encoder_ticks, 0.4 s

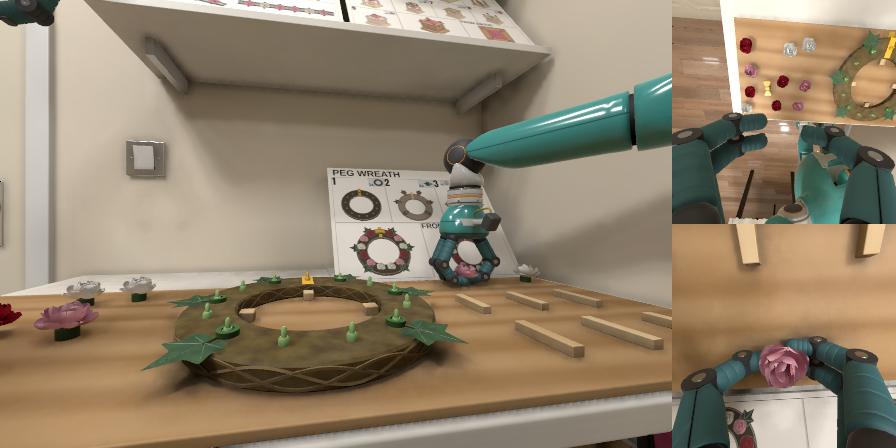R joints 105 70 -74 75 96 -88 -59, 606 -323 869, 0 1 -100, 3 100 1, 8, tips 0 -17 128, 12 9 130, -12 8 129. L joints 163 77 -106 81 -55 110 -53, 480 284 1179, 0 0 -100, 0 -100 0, 32, tips 0 25 130, 12 -24 131, -12 -24 131. Torso joints 385. Base. Head -9 0. Camera 184 -15 982, 99 -16 0, -16 -99 0
3241,2842,1207,2902,3140,1046,1373,8,0,-17,128,12,9,130,-12,8,129,3902,2920,842,2973,1417,3297,1446,32,0,25,130,12,-24,131,-12,-24,131,385,0,0,2048,1941,2047

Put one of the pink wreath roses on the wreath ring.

3301,2848,1202,2899,3164,995,1363,0,0,-12,127,12,5,129,-12,4,128,3903,2920,843,2972,1417,3299,1445,32,0,25,130,12,-24,130,-12,-24,130,384,0,0,2048,1942,2048
